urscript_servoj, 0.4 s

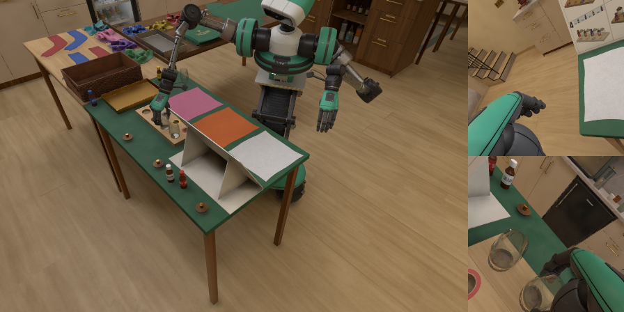R joints -23 120 -2 94 92 -21 38, 533 -498 886, 0 0 -100, 97 -23 0, 45, tips 15 15 124, 24 75 125, 6 75 125, -10 43 56, -22 41 51. L joints 38 55 -15 131 49 -98 41, 461 241 993, 0 0 -100, -100 0 0, 96, tips 15 12 123, 21 -106 124, 4 -106 125, -12 -107 122, -28 -104 102. Torso joints 231. Base. Camera 1596 145 1792, -70 -18 -69, -27 96 2
servoj([-0.4064, 2.1004, -0.0410, 1.6345, 1.6004, -0.3708, 0.6686]) # right
rq_move(135) # right
set_thumb([0.015, 0.015, 0.124]) # right
set_index([0.024, 0.075, 0.125]) # right
set_middle([0.006, 0.075, 0.125]) # right
set_ring([-0.010, 0.043, 0.056]) # right
set_little([-0.022, 0.041, 0.051]) # right
servoj([0.6623, 0.9515, -0.2630, 2.2920, 0.8565, -1.7056, 0.7170]) # left
rq_move(0) # left
set_thumb([0.015, 0.012, 0.123]) # left
set_index([0.021, -0.106, 0.124]) # left
set_middle([0.004, -0.106, 0.125]) # left
set_ring([-0.012, -0.107, 0.122]) # left
set_little([-0.028, -0.104, 0.102]) # left
set_torso([0.231])
set_base([0.000, 0.000, 0.0000])

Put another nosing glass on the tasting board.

servoj([-0.3995, 2.1002, -0.0493, 1.6402, 1.5926, -0.3678, 0.6762]) # right
rq_move(129) # right
set_thumb([0.015, 0.013, 0.124]) # right
set_index([0.024, 0.076, 0.125]) # right
set_middle([0.006, 0.076, 0.125]) # right
set_ring([-0.010, 0.042, 0.057]) # right
set_little([-0.021, 0.041, 0.051]) # right
set_base([0.000, 0.000, -0.0006])
